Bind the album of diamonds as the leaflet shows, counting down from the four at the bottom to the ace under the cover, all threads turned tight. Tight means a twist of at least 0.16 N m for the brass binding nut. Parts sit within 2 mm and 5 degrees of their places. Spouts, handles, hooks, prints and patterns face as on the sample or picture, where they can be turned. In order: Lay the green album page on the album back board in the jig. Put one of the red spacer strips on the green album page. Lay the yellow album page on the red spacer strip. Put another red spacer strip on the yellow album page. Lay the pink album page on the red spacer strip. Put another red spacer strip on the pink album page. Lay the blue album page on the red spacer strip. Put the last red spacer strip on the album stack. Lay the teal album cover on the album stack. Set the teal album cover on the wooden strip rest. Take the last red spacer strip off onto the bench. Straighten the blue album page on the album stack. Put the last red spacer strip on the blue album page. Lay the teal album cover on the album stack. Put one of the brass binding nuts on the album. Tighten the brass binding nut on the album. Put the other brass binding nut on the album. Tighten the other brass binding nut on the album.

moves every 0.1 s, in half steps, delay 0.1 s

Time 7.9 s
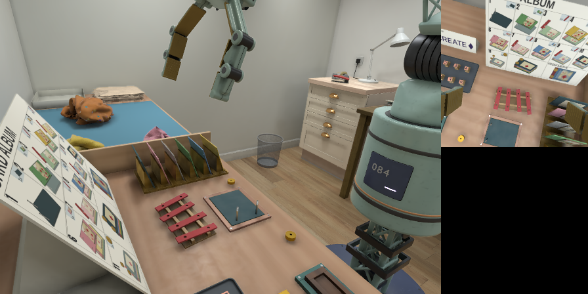C524 R482519374471594483442496582176e586356414

hold
B500502500
B500507500
B500515500
B500524500
B500532500
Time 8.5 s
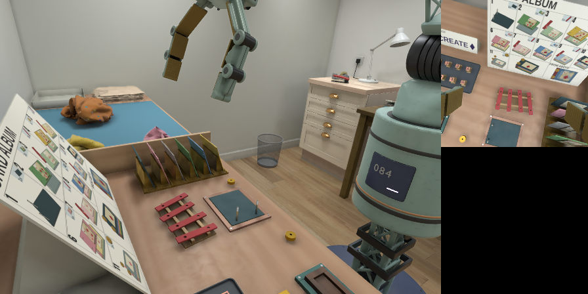C524 R483519371471594483442497581176e587356412

B500539500
B500545500
B500551500
B500556500
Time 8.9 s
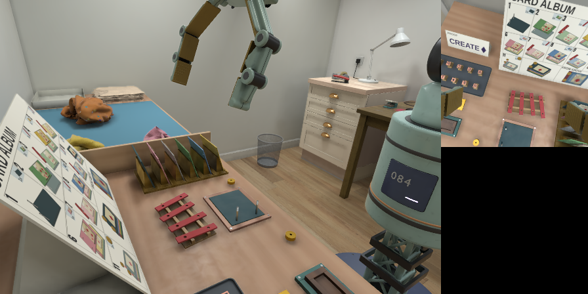C524 R490519358471594483442497581176e594356399

B500561500
B501565500
B501568500
B500570500
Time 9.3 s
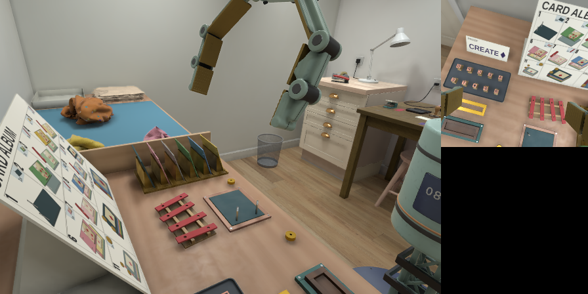C524 R502519337471594483442497581176e606356377

B500571500
B500572500
B500572500
B500570500
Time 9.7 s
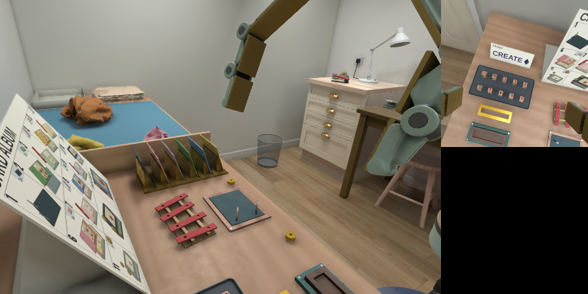C524 R516519311471594483442496582176e620356352

B500568500
B500564500
B501560499
B501556500
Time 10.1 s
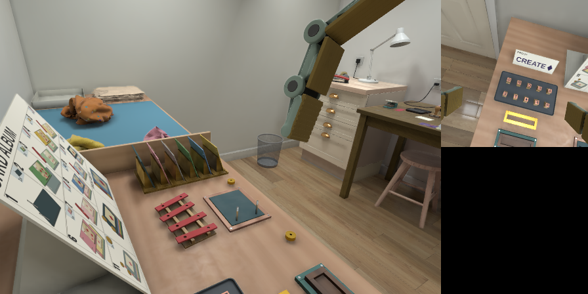C524 R529519286471594484442496582176e633356327

B500551500
B499545500
B500537500
B501530500
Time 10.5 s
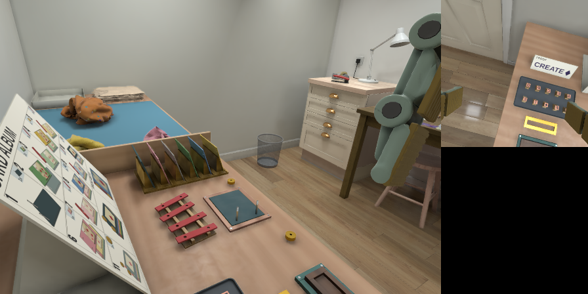C524 R539519267470594484442496582176e643356308

B500523500
B499515500
B500507500
hold
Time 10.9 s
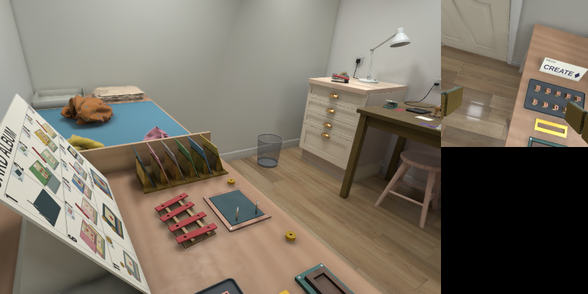C524 R544519259470594484442496582176e648356299

hold
hold
hold
R495504514500500500468
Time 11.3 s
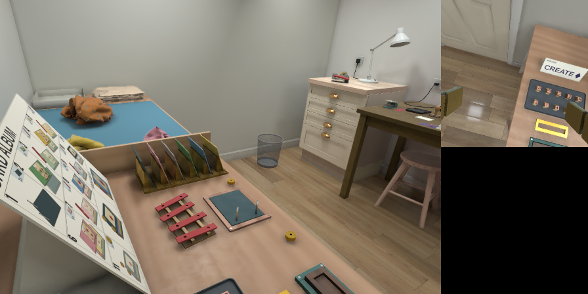C524 R544519258471594484442496582176e648356299

R489508532
R479516559
R470520582499500502500
R464524600498502506500
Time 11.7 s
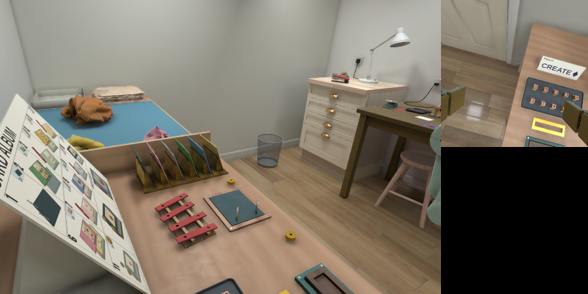C524 R542521264471594483442496581163e646357301

R463526605497504508500
R463528605497504508500
R462528606499504509500
R464528607499504509500
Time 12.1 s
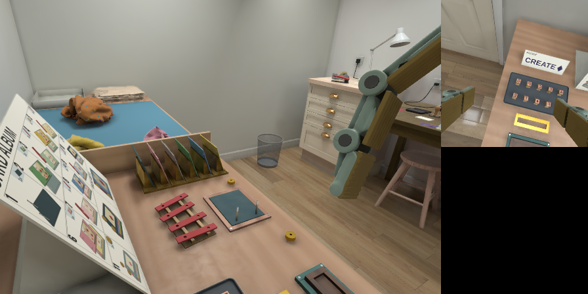C524 R534526285467592481443497582144e639359311

R465526606499506509500
R462530606499506509500
R463528605499504509500
R463526605499504509500
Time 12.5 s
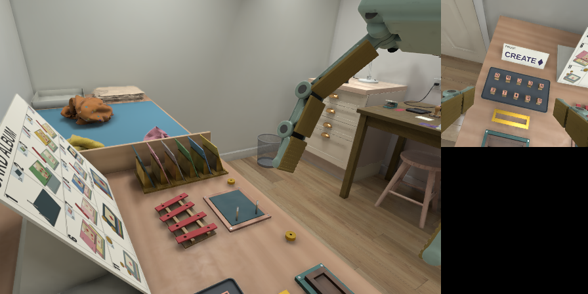C524 R527531307462590479446497584144e632362323

R463526605499504509500
R462528603497504510500
R462526606497504510500
R461526605499506509500
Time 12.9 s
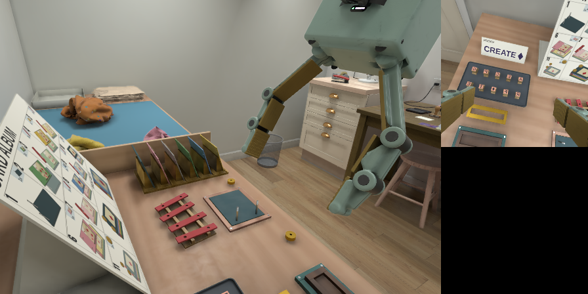C524 R519537328457587477447496585144e624368336

R462526603497504508500
R462526603497504510500
R461524605497504510500
R461524605497506510500
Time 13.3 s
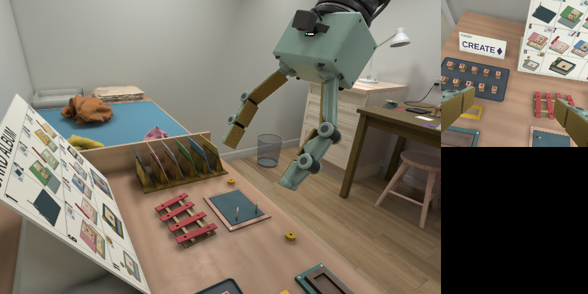C524 R511543350452584475449496586144e617375350

R461526605497506508500
R461526605496504509500
R461524601497504510500
R465522593499504509500
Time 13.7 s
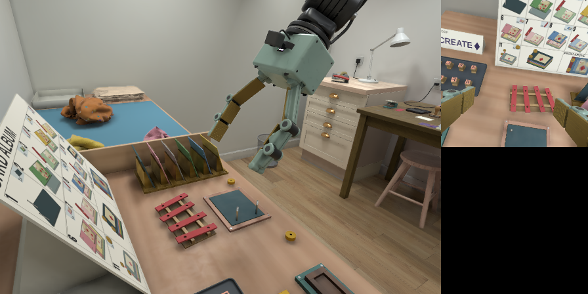C524 R504548371447580473451497587144e612384366

R470518579500504507500
R479514556
R488508533
R492502514
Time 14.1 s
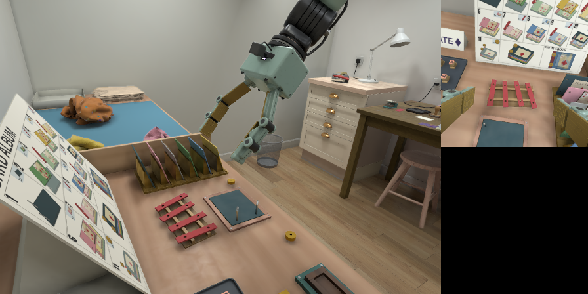C524 R498552388444578472452497588144e608392377

R498500503502502501500
hold
hold
R495502514
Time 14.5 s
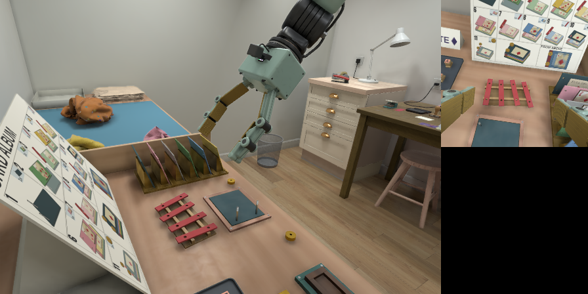C524 R497553390443578473453496588144e608393378

R488506531
R477512555498500503500
R467518575494500508500
R461522591488500516500
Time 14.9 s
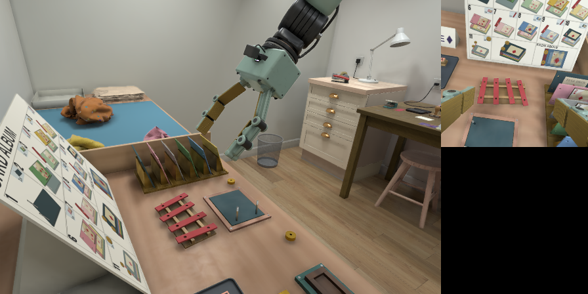C524 R494553395442577473453496588144e607396381

R460522599484500525500
R459520601482500531500
R457520603481500533500
R456520601481502533500
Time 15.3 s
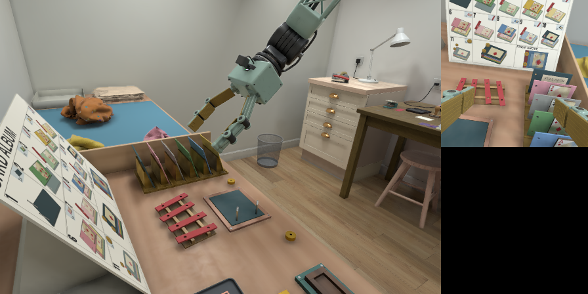C524 R487558414434567465452498588144e604411399

R458522598481502533500
R463522582483502530500
R467524562488502523500
R475522534494504515500
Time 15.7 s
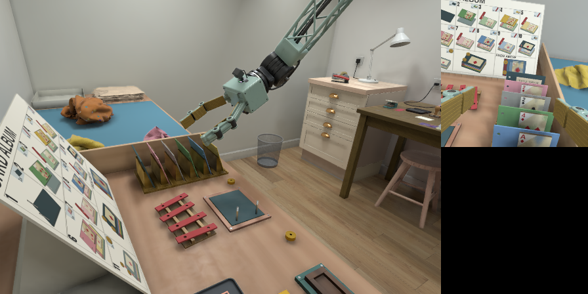C524 R478562434424549457451501587144e602434417

R483518510
R492508497
hold
hold
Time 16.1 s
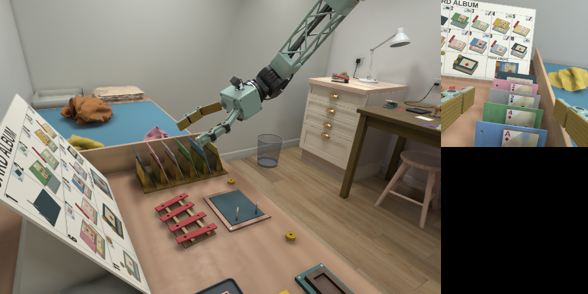C524 R475566438421542456452501588144e601443421

R497506498
R492512497
R488520496
R486524495
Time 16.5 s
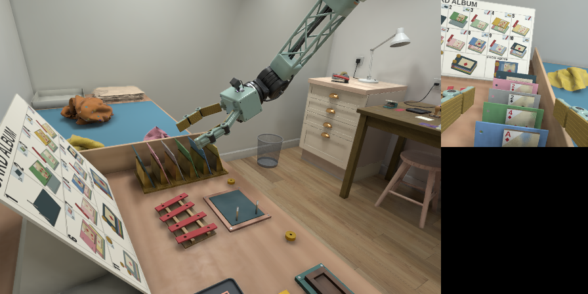C524 R474567437420542457453500588144e600443421

R485526494
R485524494
R489518495
R492514497
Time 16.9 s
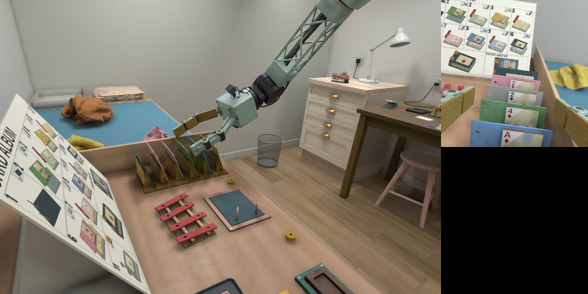C524 R471572436420542457453500588144e597448421

hold
hold
R501498498502500501478
hold
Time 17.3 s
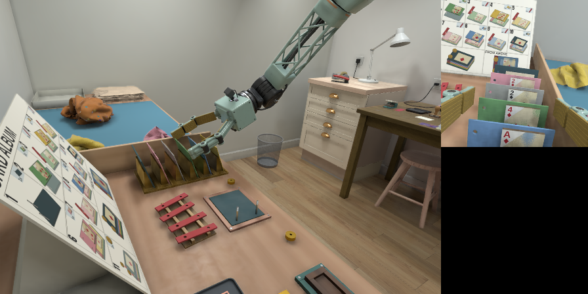C524 R470574436420542457453500588144e597450421

R500500500
hold
hold
hold
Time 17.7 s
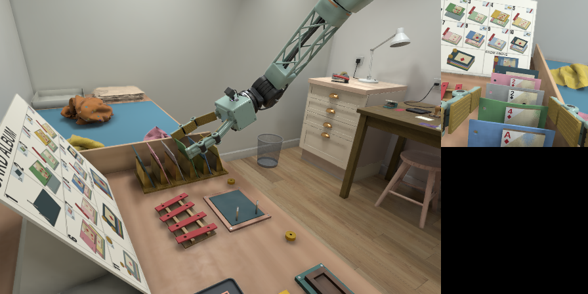C524 R470573436420542457453499588124e597449421

R498490499
R497476498
R495446496
R492424497
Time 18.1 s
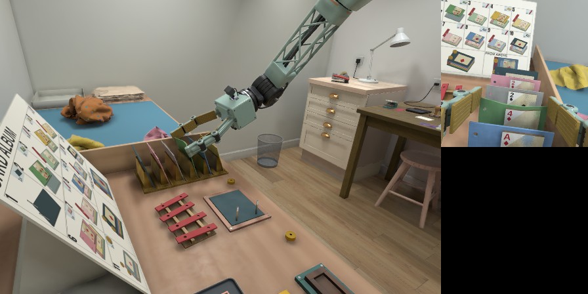C524 R470571436420542457453499588122e597448420

R491408496
R489408495
R490410493
R493416492500500497500
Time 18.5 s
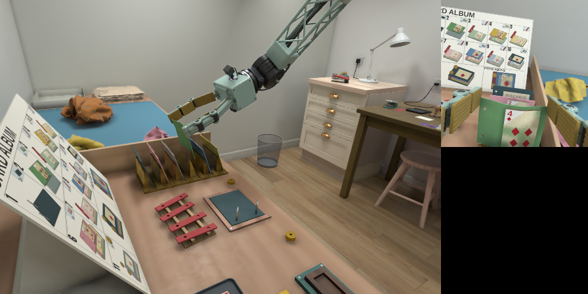C524 R468554435420542458453499588122e600436416

R498428489502500494500
R503446482504500491500
R510472473508498486500
R515492466511498481500
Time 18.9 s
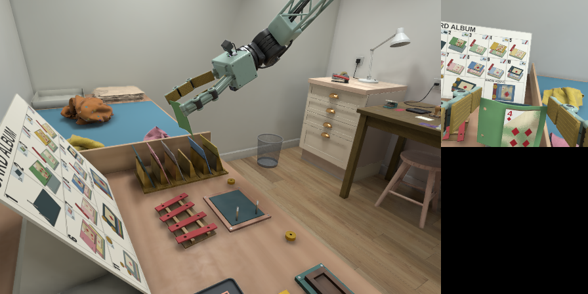C524 R468540432421546459453500589122e603424410

R521514458513500475500
R528530451515500469500
R532542449518500466500
R533548448519498464500
